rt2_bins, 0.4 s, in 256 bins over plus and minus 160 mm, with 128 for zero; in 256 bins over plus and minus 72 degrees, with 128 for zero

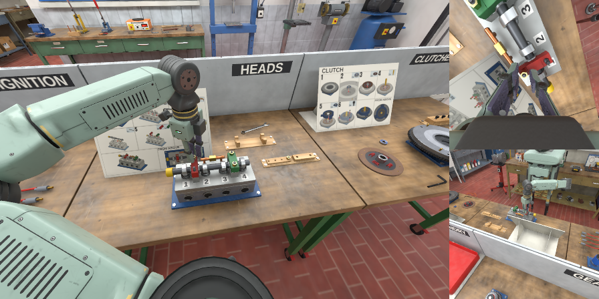R 629 18 156, 1 0 -100, -84 54 0, 21. Base. Head -10 44. Camera 237 -14 544, 71 -12 -69, -17 -98 0

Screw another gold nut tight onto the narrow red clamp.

0 128 128 128 128 128 207 210 128 128 128 128 128
